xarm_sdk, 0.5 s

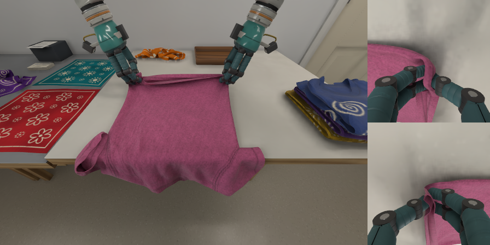R 581 -130 853, -4 32 -95, -100 -2 4, 0, tips 0 -5 143, 12 7 145, -12 8 145. L 582 153 852, -2 -30 -95, 100 -2 -2, 0, tips 0 5 143, 12 -6 146, -12 -7 145. Base. Head 0 45. Camera 189 0 1048, 71 0 -71, 0 -100 0
right.set_servo_cartesian([580.8, -130.0, 852.9, 177.8, 18.6, -89.8])
right.set_gripper_position(0)
right.move_thumb(0.0, -4.5, 142.5)
right.move_index(11.5, 7.0, 144.9)
right.move_middle(-11.5, 7.6, 145.2)
left.set_servo_cartesian([581.6, 153.0, 852.1, -178.9, 17.6, 89.3])
left.set_gripper_position(0)
left.move_thumb(0.0, 5.4, 143.3)
left.move_index(11.5, -6.5, 145.8)
left.move_middle(-11.5, -6.7, 144.9)
base.move(0.0, 0.0, 0.0)
head.move(0.1, 45.1)

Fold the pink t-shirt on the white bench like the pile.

right.set_servo_cartesian([580.8, -129.1, 848.8, 177.8, 18.1, -89.8])
right.move_thumb(0.0, 5.2, 137.5)
right.move_index(11.5, -1.9, 141.0)
right.move_middle(-11.5, -1.6, 141.1)
left.set_servo_cartesian([581.5, 152.2, 849.2, -178.9, 17.1, 89.3])
left.move_thumb(0.0, -5.8, 137.5)
left.move_index(11.5, 3.6, 141.3)
left.move_middle(-11.5, 1.8, 141.0)
base.move(0.0, -0.2, 0.0)
head.move(0.1, 45.0)
